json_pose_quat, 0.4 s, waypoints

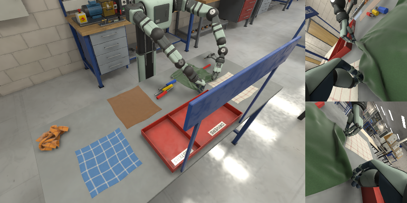R 649 -43 20, 3 4 -100, 58 81 5, 0, tips 13 45 102, 19 50 105, 4 32 102, -11 39 102. L 614 156 20, 3 -5 -100, -54 84 -6, 0, tips 10 -36 104, 18 -40 105, 7 -44 106, -11 -38 102. Base. Camera 1146 -794 770, -57 39 -72, 58 82 -1
{"right": {"position": [0.649, -0.043, 0.020], "rotation": [0.010, 0.304, 0.952, 0.023], "gripper": 0.000, "thumb": [0.013, 0.045, 0.102], "index": [0.019, 0.050, 0.105], "middle": [0.004, 0.032, 0.102], "ring": [-0.011, 0.039, 0.102]}, "left": {"position": [0.614, 0.156, 0.020], "rotation": [0.009, -0.281, 0.959, -0.028], "gripper": 0.000, "thumb": [0.010, -0.036, 0.104], "index": [0.018, -0.040, 0.105], "middle": [0.007, -0.044, 0.106], "ring": [-0.011, -0.038, 0.102]}, "base": [0.000, 0.000, 0.000]}

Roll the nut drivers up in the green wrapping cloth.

{"right": {"position": [0.647, -0.043, 0.020], "thumb": [0.016, 0.064, 0.090], "index": [0.017, 0.034, 0.098], "middle": [0.004, 0.029, 0.100]}, "left": {"thumb": [0.016, -0.063, 0.089], "index": [0.016, -0.023, 0.096], "middle": [0.004, -0.034, 0.101]}}
